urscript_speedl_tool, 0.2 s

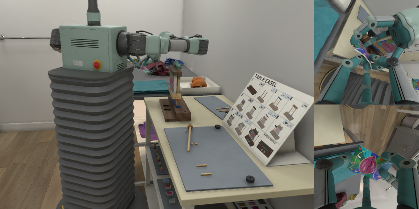R -76 356 1728, -55 82 18, -77 -58 26, 80, tips 0 -47 146, 42 24 146, -42 24 146. L -114 336 1730, 79 56 -26, 52 -83 -20, 3, tips 0 15 146, 6 -2 146, -7 -4 147. Base. Camera 571, 1 33 94, 100 -2 0

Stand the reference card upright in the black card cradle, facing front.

speedl(in_tool([0.000, 0.000, 0.000, 0.00, 0.00, 0.00]), a=5) # right
rq_move(140) # right
set_thumb([0.000, 0.016, 0.001]) # right
set_index([-0.017, -0.012, 0.000]) # right
set_middle([0.018, -0.012, 0.000]) # right
speedl(in_tool([0.000, 0.000, 0.000, 0.00, 0.00, 0.00]), a=5) # left
rq_move(255) # left
set_thumb([0.000, 0.000, 0.000]) # left
set_index([0.000, 0.000, 0.000]) # left
set_middle([0.000, 0.000, 0.000]) # left
set_base([0.000, 0.000, 0.00])
